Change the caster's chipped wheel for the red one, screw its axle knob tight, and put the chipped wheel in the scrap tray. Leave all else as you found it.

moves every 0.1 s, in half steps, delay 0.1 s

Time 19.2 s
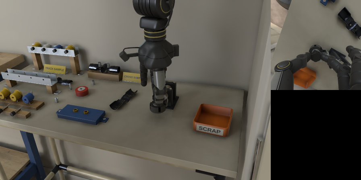C529 R515603427500600500482500598025t500475675i530596676m500523678r470597676e457453368

R500498500500396500500e532514455
R500498500500396500500
R500500500500396500500
R500500500498396500500
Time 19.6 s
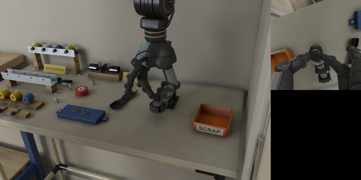C529 R515603427500600500420500560025t500475675i530596676m500523678r470597676e463456359

R498498500500396500500
R500498500500398500500
R500498500500398500500
R500498500500400500500
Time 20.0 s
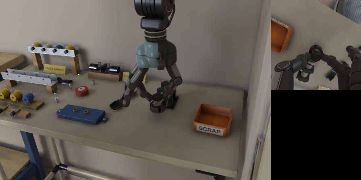C529 R515603427500600500401500490025t500475675i530596676m500523678r470597676e469460351

R498498500500400500500
R498498500500412500500
R500498500500448500500
hold
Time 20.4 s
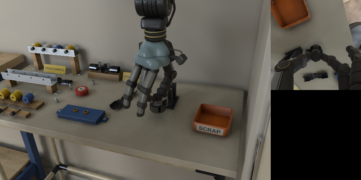C529 R515603427500600500428500431025t500475676i530596676m500523678r470597676e475465343

hold
R500498502500506500500t500513496i500499501m500481493r500499500
R498498500500508500500t500506498i500499500m500491497
R498498500500510498500t500499500i500500499m500499500r500501500
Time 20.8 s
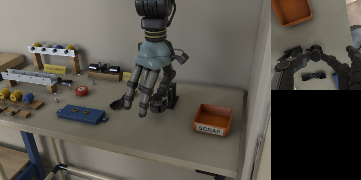C529 R515603427500600500428500431025t500475676i530596676m500523678r470596676e475466342

R500500500500516498500i500501500m500501500r500501500
R500500500500546500500i500501500
R500500500500578500500t500499500m500501500
R500498500500596500500t500498500m500501500
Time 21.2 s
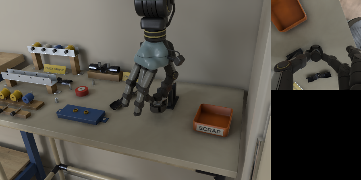C529 R515603427500600500414500449029t500473676i530596676m500525678r470597676e474464344

R498498500502602500500t500496500m500504500
R500500500502604500500t500496500m500503500
R500500500500604500500i500510495m500503500r500509495
R500500502500602500500t500499500i500517490r500516491
